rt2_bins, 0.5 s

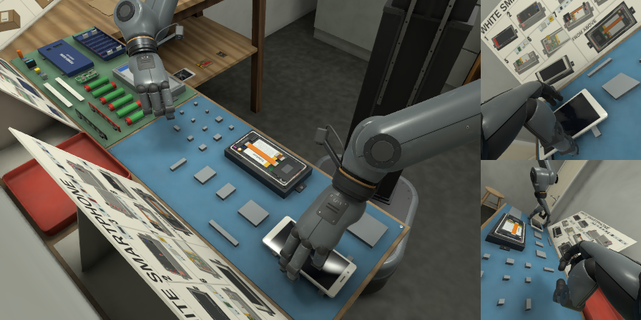R 484 -406 70, 24 25 -94, 66 67 34, 6, tips 17 31 107, 25 62 109, 6 44 75, -13 40 67. L 603 -23 27, 2 1 -100, -97 24 -2, 85, tips 16 4 124, 28 -97 125, 6 -97 124, -13 -41 67. Camera 934 34 604, -58 -33 -74, -49 87 -1

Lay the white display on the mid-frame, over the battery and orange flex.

0 128 128 128 128 128 128 240 128 128 128 128 128 128 128 128 128 128 128 128 128 128 123 128 128 128 29 128 128 128 128 128 128 128 128 128 128 128 128
